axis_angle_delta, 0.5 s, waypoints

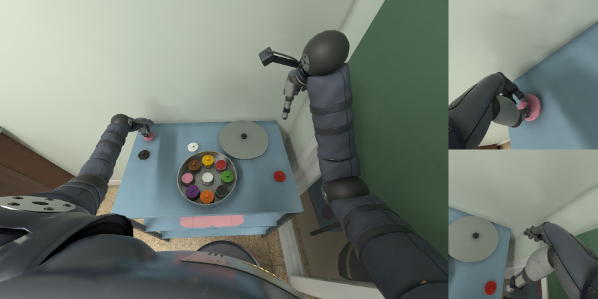R 574 -53 372, 0 0 -100, 100 0 0, 96, tips 15 -12 123, 21 106 124, 4 106 125, -13 107 122, -28 104 102. L 566 567 30, 0 0 -100, -94 -35 0, 0, tips 15 -36 124, 16 -58 125, 7 -44 70, -10 -40 62, -21 -39 56. Base. Camera 120 20 719, 55 15 -82, 27 -96 0

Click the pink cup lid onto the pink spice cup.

right position: -0.1 0.0 0.0
left position: -5.1 -8.6 3.9; gripper: 0.0; thumb: 0.3 -2.7 -1.3; index: 0.5 2.6 -1.4; middle: 0.0 0.0 -0.4; ring: 0.0 -0.1 -0.4; little: 0.0 -0.1 -0.3
base: 0.0 0.0 0.0
